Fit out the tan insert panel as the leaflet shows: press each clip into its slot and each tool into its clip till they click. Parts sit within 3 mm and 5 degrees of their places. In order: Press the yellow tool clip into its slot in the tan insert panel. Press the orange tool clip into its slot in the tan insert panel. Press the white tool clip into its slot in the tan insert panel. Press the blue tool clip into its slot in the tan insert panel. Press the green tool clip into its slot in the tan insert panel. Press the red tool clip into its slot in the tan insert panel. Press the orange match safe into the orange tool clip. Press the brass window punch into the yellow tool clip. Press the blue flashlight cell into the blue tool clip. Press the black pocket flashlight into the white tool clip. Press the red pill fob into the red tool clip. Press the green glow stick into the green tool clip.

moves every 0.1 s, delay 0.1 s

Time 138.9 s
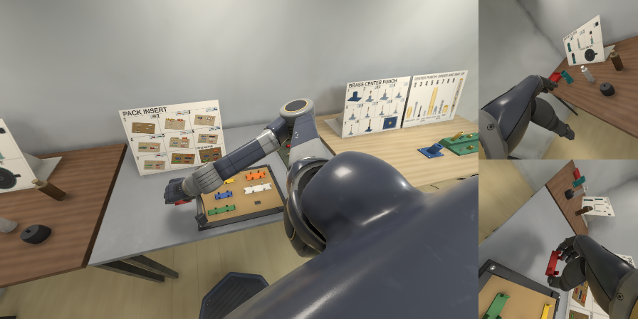C547 R447634323492593536401497484050t515514624i521585625m503573625r488573621l472575609e542564348 L346592248465593514586537465096t515512623i521394624m504394625r487393622l472396602e418623227 E460548

B459446501
B460448501
B463451501
B465454501
Rt500517497i498485499m502498499 B468458501
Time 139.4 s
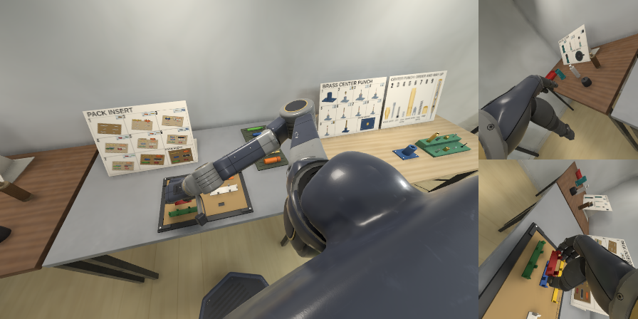C547 R447634323491593536401497484050t515514624i521585625m503573625r488573621l472575609e541564349 L345592249465593514586538465096t515512623i521394624m504394625r487393622l472396602e417623227 E460548

B472462501
B476467500
B479473500
B483479500
Rt502516498 B488484501
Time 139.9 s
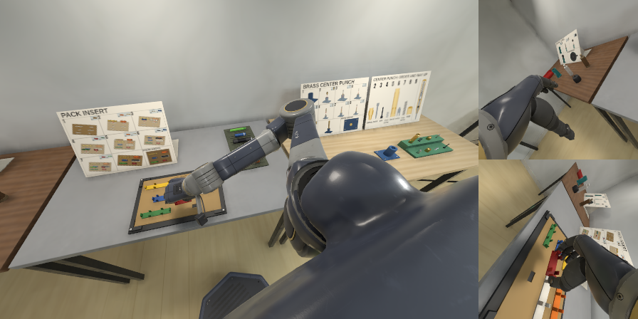C548 R446634323491593536401497484050t513515624i521585625m505574625r488573621l472575609e541564348 L345592249465593513586537465096t515512623i521394624m504394625r487393622l472396602e417623227 E460548

B493491501
hold
hold
hold
hold
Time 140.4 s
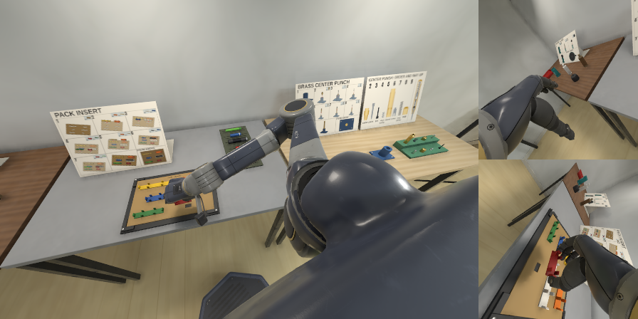C547 R446634323492593536401497484050t514515624i521585625m505573625r488573621l472575609e541564349 L345592249465593513586537465096t515512623i521394624m504394625r487393622l472396602e418623227 E460548

hold
Rt503516498m500498500
hold
hold
R501505501
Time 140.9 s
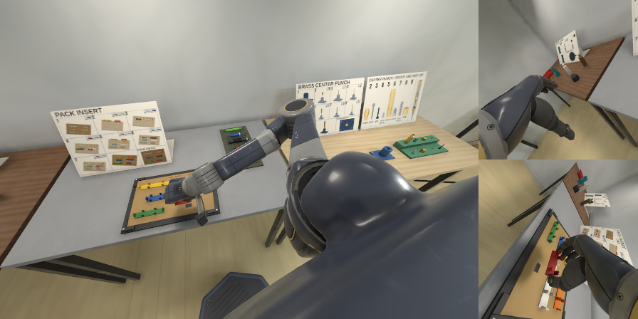C547 R447634323492593536401497484050t515514624i521585625m504573625r488573621l472575609e541564349 L345592249465593514586537465096t515512623i521394624m504394625r487393622l472396602e418623227 E460548

R502511502
R502514504
R502515504
R502511503 L501499499
R501506501
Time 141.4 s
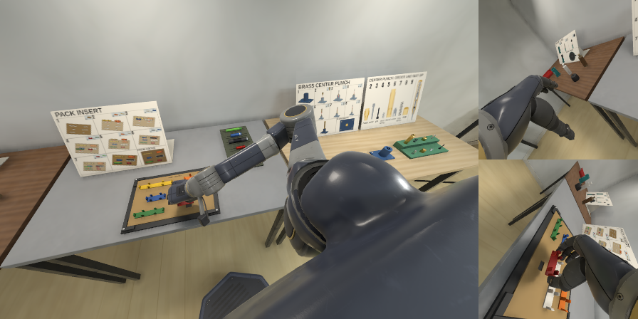C547 R447640325492593536401497484050t515514624i521585625m504573625r488573621l472575609e543569348 L345592249465593514586537465096t515512623i521394624m504394625r487393622l472396602e418623227 E460548

R501503500
hold
hold
Rt500517498
hold
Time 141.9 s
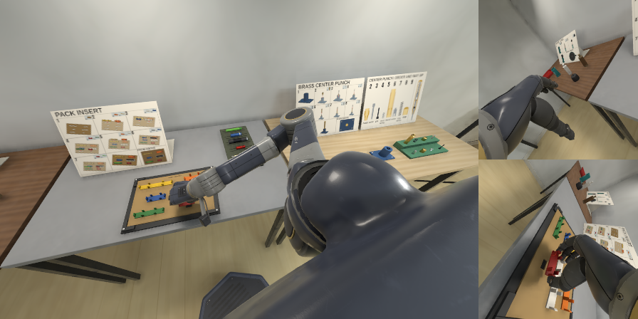C547 R448642326492593536401497484050t515514624i521585625m504573625r488573621l472575609e543570348 L346592249465593514586537465096t515512623i521394624m504394625r487393622l472396602e418623227 E460548

hold
hold
hold
R501500500498501500500
R502502500496501500500
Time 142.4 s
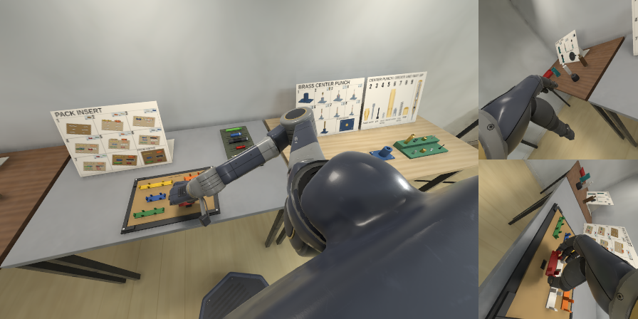C547 R448642326492593536401497484050t514514624i521585625m504573625r488573621l472575609e543570348 L346592249465593514586537465096t515512623i521394624m504394625r487393622l472396602e418623227 E460548

R502505500494501499500
R502506500494501499500
R501507500496501500500
R501508500498500500500
R501506499
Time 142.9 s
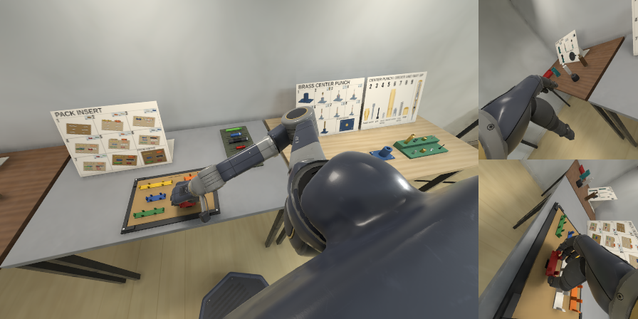C547 R448646326493596527401497486050t514515624i521585625m504573625r488573621l472575609e544570347 L346592249465593514586537465096t515512623i521394624m504394625r487393622l472396602e418623227 E460548

R501504499
R501503499
R501502499
hold
hold
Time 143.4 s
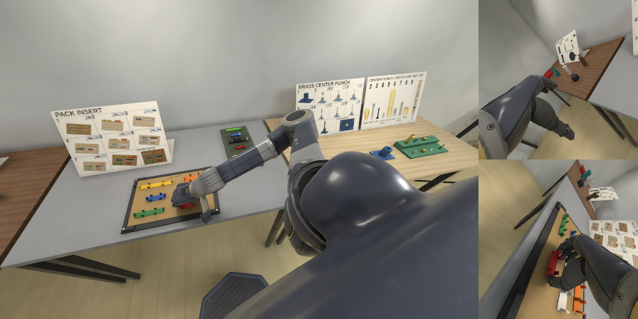C547 R448648326493596527401497486050t514515624i521585625m504573625r488573621l472575609e544572347 L346592249465593514586537465096t515512623i521394624m504394625r487393622l472396602e418623227 E460548

R501498499t503516498
R500495500
R500495500500501500500
R499498500
R500500500500501500500
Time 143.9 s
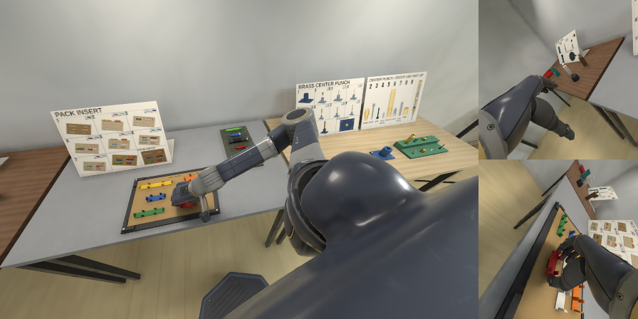C547 R448646326494596527401497487050t515514625i521585625m504573625r488573621l472575609e544571347 L346592249465593514586537465096t515512623i521394624m504394625r487393622l472396602e418623227 E460548

hold
R501501499
R500503499t501517497e497499501
R500503500
R501502500
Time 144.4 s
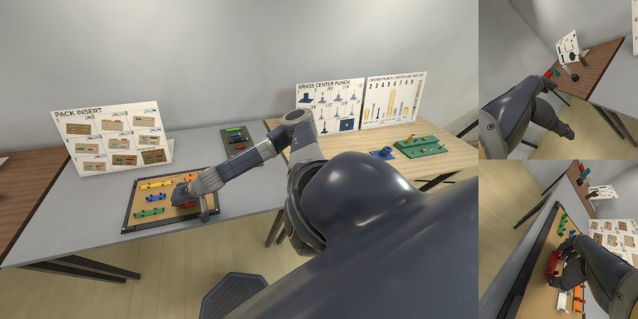C547 R448647326494596527401497487050t515515624i521585625m504573625r488573621l472575609e544571347 L345592249465593514586537465096t515512623i521394624m504394625r487393622l472396602e418623227 E460548

hold
hold
hold
R500498500
R500495499
R501495499500499500500
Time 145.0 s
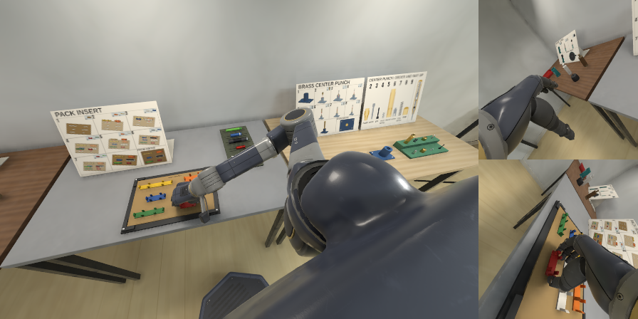C547 R448647326494596527401497487050t515515624i521585625m504573625r488573621l472575609e544571348 L345592249465593514586537465096t515512623i521394624m504394625r487393622l472396602e418623227 E460548

hold
R502500499500499500500
hold
R501501499
R500502499t500516498i499485499
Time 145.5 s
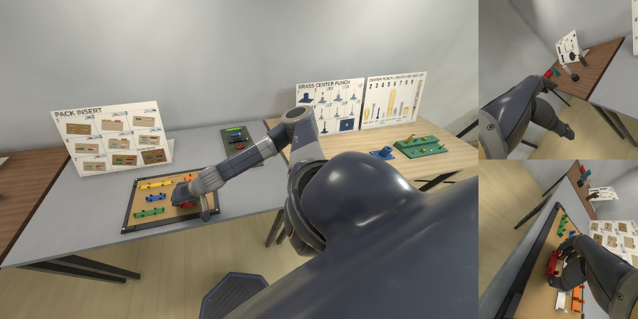C547 R448647326493596527401497486050t515515624i521585625m504573625r488573621l472575609e544569348 L345592249465593514586537465096t515512623i521394624m504394625r487393622l472396602e418623227 E460548

R500503500
R501502499
R501501499
hold
hold
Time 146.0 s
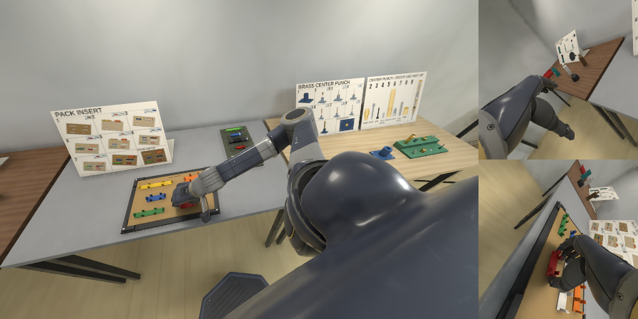C547 R448648326493596527401497486050t513515624i521585625m504573625r488573621l472575609e544570348 L345592249465593514586537465096t515512623i521394624m504394625r487393622l472396602e418623227 E460548

R501497500
R501493499
R501492499
R501494499t503517498
R501496499
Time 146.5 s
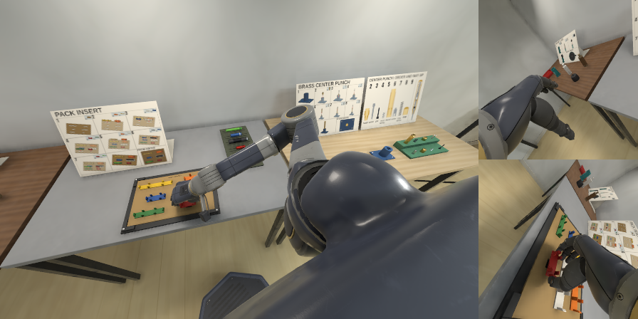C547 R448645326494596527401497486050t513514624i521585625m504573625r488573621l472575609e544569348 L346592249465593514586537465096t515512623i521394624m504394625r487393622l472396602e418623227 E460548

hold
hold
hold
R500496499
R500492499
R501492498
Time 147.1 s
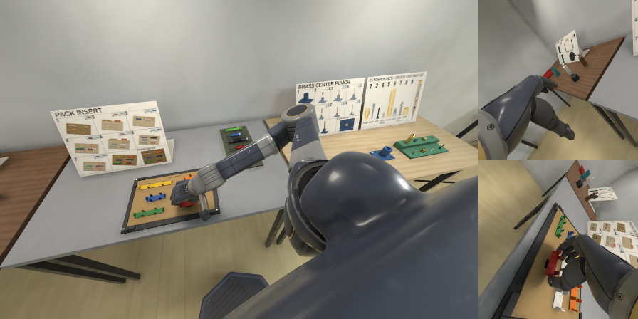C547 R448644326493596527401497486050t514515624i521585625m504573625r488573621l472575609e544567348 L345592249465593514586537465096t515512623i521394624m504394625r487393622l472396602e418623227 E460548

hold
R501498499
hold
hold
hold
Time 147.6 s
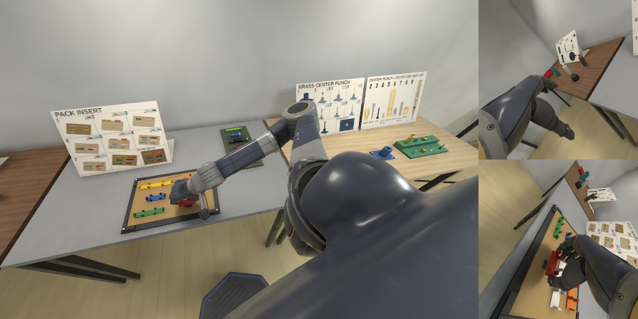C547 R448642326493596527401497486050t514515624i521585625m504573625r488573621l472575609e544566348 L346592249465593514586537465096t515512623i521394624m504394625r487393622l472396602e418623227 E460548

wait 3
R501505500500501500500
R501510500500502500500
R501510500
R500508499
R500506499500500500500
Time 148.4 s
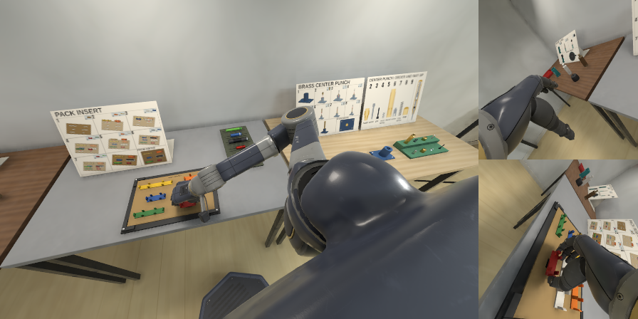C547 R448646326494596527401497488050t514515624i521585625m504573625r488573621l472575609e544570348 L345592249465593514586537465096t515512623i521394624m504394625r487393622l472396602e418623227 E460548

R501504499
R501503499
hold
R501501500
hold
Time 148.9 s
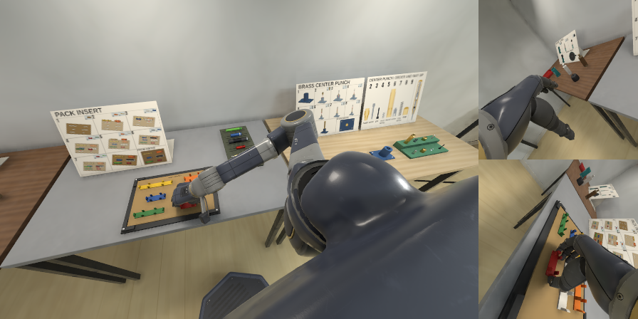C547 R448648326494596527401497488050t514515624i521585625m504573625r488573621l472575609e544572347 L345592249465593514586537465096t515512623i521394624m504394625r487393622l472396602e418623227 E460548

hold
hold
R501502499
R501504499
R501504499
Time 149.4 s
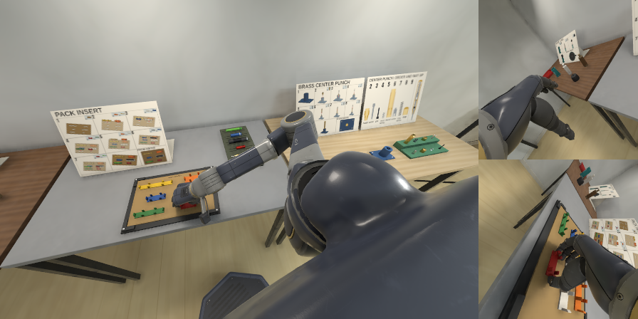C547 R448648326494596527401497488050t514515624i521585625m504573625r488573621l472575609e544572347 L345592249465593514586537465096t515512623i521394624m504394625r487393622l472396602e418623227 E460548

R501505500
hold
R501504500i499487499
R501500500
R501497500
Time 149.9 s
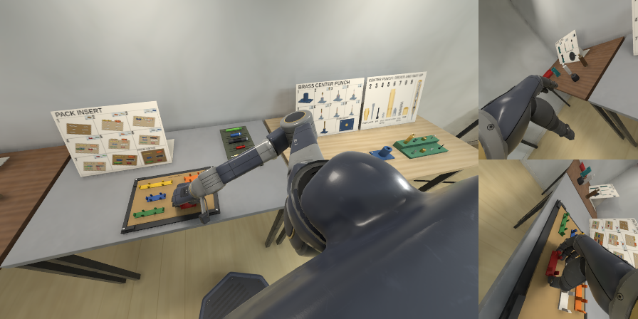C547 R448648326494596527401498488050t514515624i521585625m504574625r488573621l472575609e544572347 L345592249465593514586537465096t515512623i521394624m504394625r487393622l472396602e418623227 E460548

R501496499i499485499
hold
hold
hold
hold
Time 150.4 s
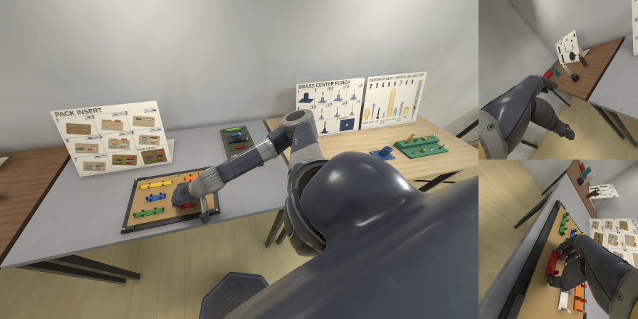C547 R448648326494596527401498488050t514515624i521585625m504574626r488573621l472575609e544572347 L346592248465593514586537465096t515512623i521394624m504394625r487393622l472396602e418623227 E460548

hold
R501500499t501508499i499492500m500499500
R501502499t500501500i500500501m500499500e498500500
Rt500498500i500501500m500502500r500502500l500502500e498500500
Rt500497500i500502500m500503500r500503500l500503500
R501498500t500496500i500503500m500504500r500505500l500505500
R500494499t500491500i500508500m500512500r500512500l500511500
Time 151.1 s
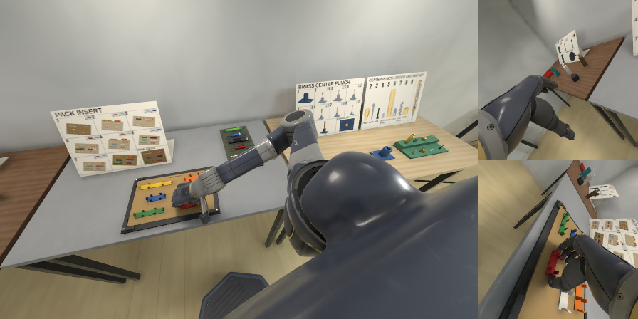C547 R448648326494596527401497488054t514513624i521588626m504575626r487575621l472577609e544572347 L346592249465593514586537465096t515512623i521394624m504394625r487393622l472396602e418623227 E460548

R500489499t501490500i500510500m501517499r500515500l501512499
R501485499t501493500i500505500m500512500
R501482499i500498500m500505500
R501482499i500494500l500501500
R501488499i500495500m500499500e499485502
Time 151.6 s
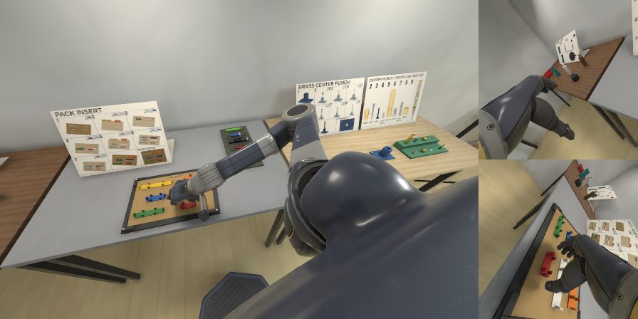C547 R448642326494596527401497488076t515503625i521596626m504592626r487591622l473590608e544567348 L346592249465593514586537465096t515512623i521394624m504394625r487393622l472396602e418623227 E460548

R501493499t500501500
Rl500501500
R500499500l500502500
hold
hold
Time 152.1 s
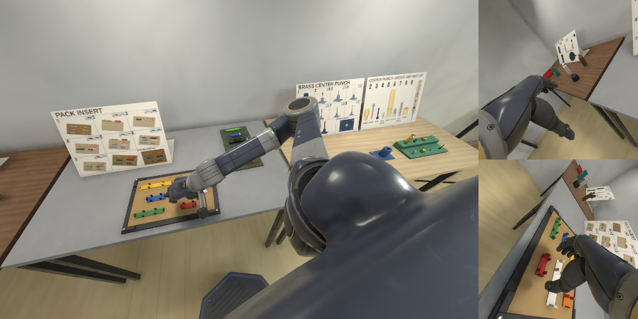C547 R448639326494596527401497488073t515503624i521591626m504591626r487591621l473592608e544563348 L346592249465593514586537465096t515512623i521394624m504394625r487393622l472396602e419623227 E460548

hold
Rt500498500i500502500m500501500r500499500l499502499
Rt500494500i501507500m501505500r500484497l500495501
Rt500489499i502511499m502510500r501457479l503468498
Rt500487499i502509499m502513500r502454459l506451477
Ri501507499m502511500r503470450l505458453
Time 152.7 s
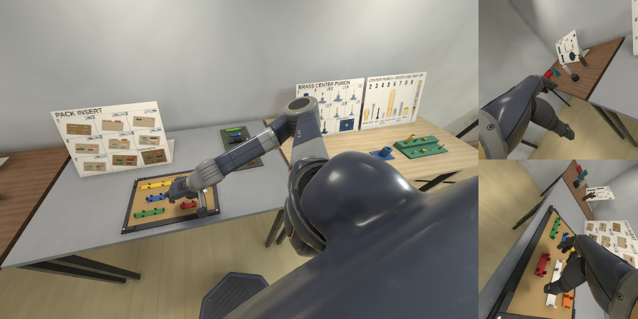C547 R448639326494596527401497488089t515495624i523600626m505598626r487558610l475567611e544563348 L346592249465593514586537465096t515512623i521394624m504394625r487393622l472396602e418623227 E460548

Rt500495499i501505499l502484457
Rl500500477
Rl500502493
R501498499t500509501i500496501m500496499l500500496
R503494501500502500500t500517501i500488501m500488499
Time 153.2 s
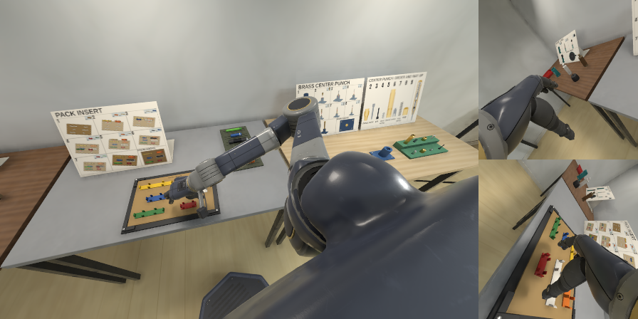C547 R448639326494596527401497488096t515488623i524606624m507606626r490540566l478539562e544563348 L346592249465593514586537465096t515512623i521394624m504394625r487393622l472396602e418623227 E460548

R507490505499505500500t500516501i500488501
R513491511498509500500t500513500i500488500m500488500
R518494517498512500500t500514500i500489500m500487500
R522496521497514500500t500514500i500489500m500488500
R524498523497516500500t500507500i500489500m500488500e523498493
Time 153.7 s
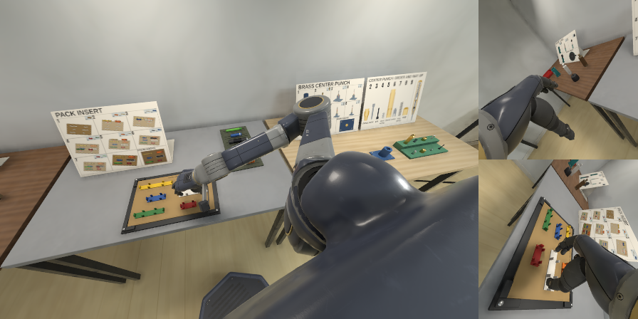C547 R455635332498597524400497504060t515512624i524586626m507587625r490540566l478539560e550561347 L346592249465593514586537465096t515512623i521394624m504394625r487393622l472396602e418623227 E460548

R525499524497517500500t500504500i500490500m500489500
R526499525497517500500t500502500i500495500m500495500
R526499525497517500500t500498500i500499500m500499500
R526500524497517500500t500504500i500497500m500499500r500500499l501501499
R525500524497517501500t500501500i500498500m500498500e519499490
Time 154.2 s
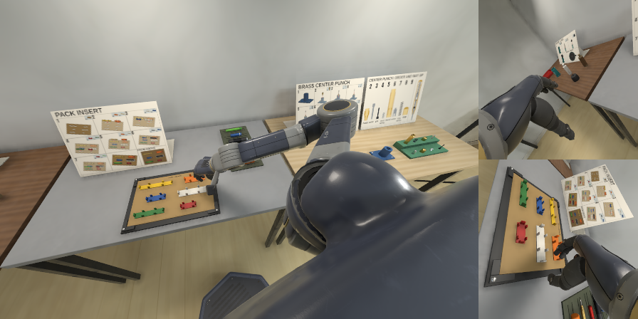C547 R469634346505598517407498536044t515517624i524577626m507577625r490540566l478539560e565561342 L345592249465593514586537465096t515512623i521394624m504394625r487393622l472396602e418623227 E460548

R525499524497517501500t500506499i500496499m500497499
R526499525497517501500t500499500i500499500m500499500
R526499525498517502500t500499500i500501500r500500501
R525499524498517502500
R525500524498517502500i500501500e512500491
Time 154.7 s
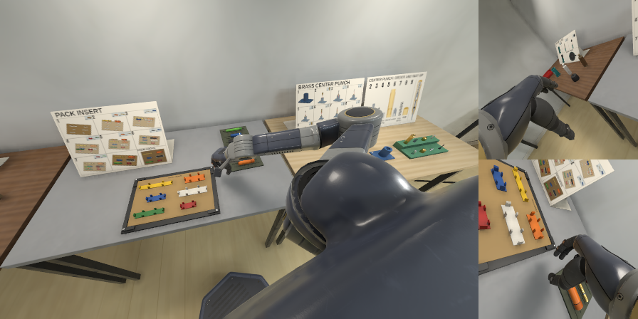C547 R483634360506599510424498564040t515520624i524574625m507574625r490540566l479540559e576562335 L345592249465593514586537465096t515512623i521394624m504394625r487393622l472396602e418623227 E460548

R526500525498517502500
R526499524498517502500
R526499524498517502500
R526500524498517502500e508502493
R526501524498517502500e507501494
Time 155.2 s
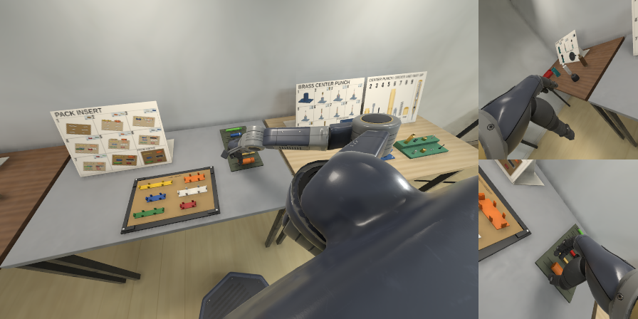C547 R497634374504600503449499586040t515520624i524575625m507574625r490540566l479540559e583563329 L345592249465593514586537465096t515512623i521394624m504394625r487393622l472396602e418623227 E460548

R524502523499516503500e504505495
R520505518499514502500e504507496
R514507512499511501500e500509499
R507506506500507501500e499507500
R503504502
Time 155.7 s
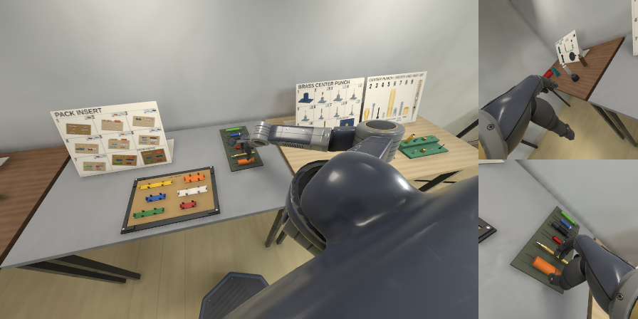C548 R508637384500600500473500596040t515520624i524575625m507574625r490540566l479540559e585566327 L345592249465593514586537465096t515512623i521394624m504394625r487393622l472396602e418623227 E460548

R501502499500501500500
R500500499
hold
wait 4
R499499498
hold
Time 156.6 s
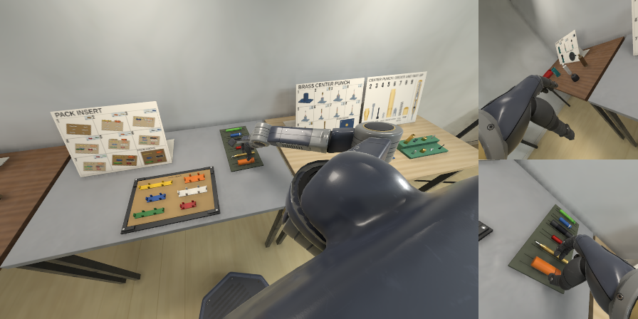C547 R508638385500600500475500597040t515520624i524575625m507574625r490540566l479540559e585567327 L345592249465593514586537465096t515512623i521394624m504394625r487393622l472396602e418623227 E460548

R500499499
hold
hold
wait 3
R500509498
R500518497
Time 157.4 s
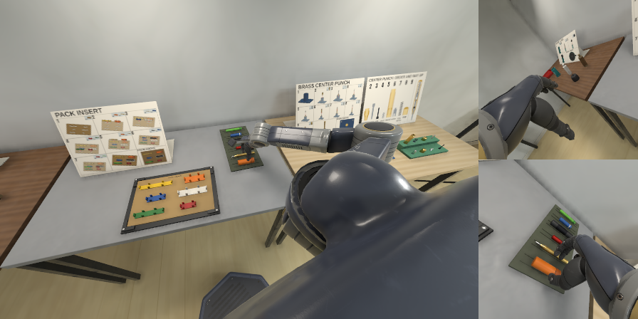C547 R508639385500600500475500597040t515520624i524575625m507574625r490540566l479540559e585567327 L345592249465593514586537465096t515512623i521394624m504394625r487393622l472396602e418623227 E460548

R499520498
R500517499
R500512499e498506501
R500506498
R500502498
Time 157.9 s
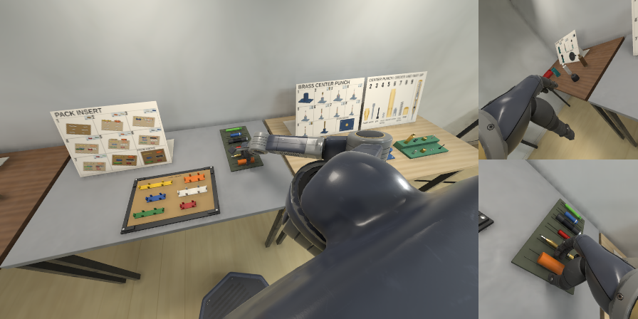C548 R508648384500600500474500597040t515520624i524575625m507574625r490540566l479540559e584573327 L345592249465593514586537465096t515512623i521394624m504394625r487393622l472396602e418623227 E460548

hold
hold
Rt500504500i500496500m500496500
Ri500495500
Rt500504500i500495500m500496500
Rt500504500i500495500m500496500
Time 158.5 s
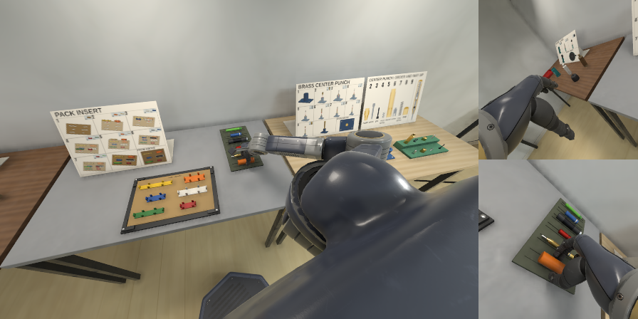C547 R507648384500600500474500597033t515523624i524571625m507571625r490540566l479540559e583574327 L345592249465593514586537465096t515512623i521394624m504394625r487393622l472396602e418623227 E460548

Ri500495500m500496500
Rt500503500i500495500m500496500
Rt500504500i500495500m500496500
Ri500499500m500496500
Rt500499500m500495500
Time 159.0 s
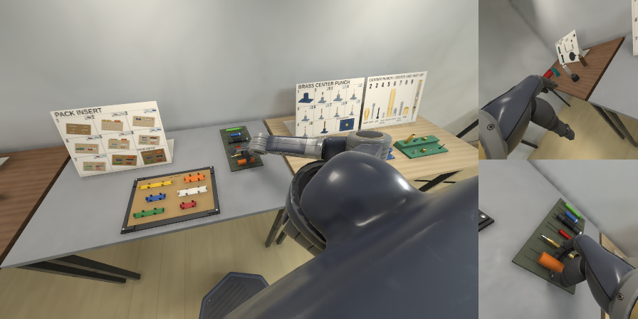C547 R507648384500600500474500597024t515526624i524565626m507565625r490540566l479540559e583574327 L345592249465593514586537465096t515512623i521394624m504394625r487393622l472396602e418623227 E460548

Rt500507498i499495499m500498499r500500499
Rt501520494i498489497m499493497r500500497l500500498
Rt503532488i498484495m499488494
Rt504533487i498483494m499486493r500500497l500500497
Rt504533487i498482493m499484493r500500497
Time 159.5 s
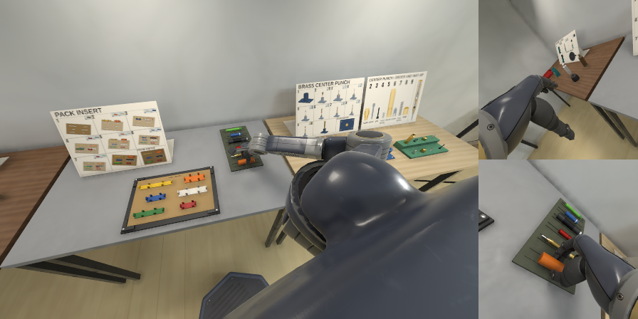C547 R507648384500600500474500597021t515528624i524564626m506564625r490540564l479540557e583574327 L345592249465593514586537465096t515512623i521394624m504394625r487393622l472396602e418623227 E460548

Rt504532487r500500497l501501498
Rm499485493r500500497l501501498
Ri496483494r500500497l500501498
R500498499
R500491499r500501497l500500498
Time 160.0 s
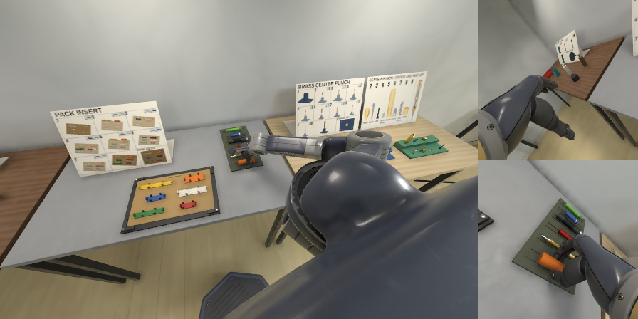C547 R507648384500600500475500597021t515528624i524563625m506564625r490540559l479541554e583574327 L345592249465593514586537465096t515512623i521394624m504394625r487393622l472396602e418623227 E460548

R499482498
R493474495501501500500l500501498
R484470492e494485509
R471476487500501500500r499501499e484489517
R460485483e475499522
